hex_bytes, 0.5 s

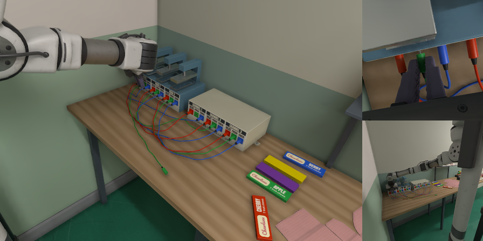R -153 577 1095, 24 94 25, 71 1 -71, 10. Base. Camera 631, 4 58 82, 100 -6 0

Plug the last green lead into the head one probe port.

87080382E80183F7FAFFC800800800
